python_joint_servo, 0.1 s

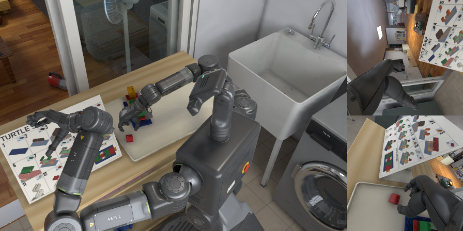R joints 88 37 -93 110 63 -54 36, 466 -36 71, 0 0 -100, 71 71 0, 28, tips 15 17 124, 15 76 126, 6 44 74, -10 40 66, -22 39 59. L joints 98 63 -45 126 52 -110 1, 425 372 412, 37 69 -63, -92 36 -15, 96, tips 15 12 123, 21 -106 124, 4 -106 125, -13 -107 122, -28 -104 102. Torso joints 276. Base. Camera -268 670 1201, 40 -57 -72, -80 -60 4
right.servo_j([1.538, 0.648, -1.623, 1.929, 1.105, -0.946, 0.631])
right.gripper.move(0.028)
right.move_thumb(0.015, 0.017, 0.124)
right.move_index(0.015, 0.076, 0.126)
right.move_middle(0.006, 0.044, 0.074)
right.move_ring(-0.010, 0.040, 0.066)
right.move_little(-0.022, 0.039, 0.059)
left.servo_j([1.709, 1.103, -0.786, 2.199, 0.910, -1.914, 0.020])
left.gripper.move(0.096)
left.move_thumb(0.015, 0.012, 0.123)
left.move_index(0.021, -0.106, 0.124)
left.move_middle(0.004, -0.106, 0.125)
left.move_ring(-0.013, -0.107, 0.122)
left.move_little(-0.028, -0.104, 0.102)
torso.move(0.276)
base.move(0.000, 0.000, 0.000)

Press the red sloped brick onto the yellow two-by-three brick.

right.servo_j([1.512, 0.635, -1.646, 1.908, 1.104, -0.898, 0.573])
right.move_thumb(0.014, 0.017, 0.124)
right.move_little(-0.021, 0.039, 0.060)
left.servo_j([1.707, 1.105, -0.786, 2.201, 0.909, -1.912, 0.022])
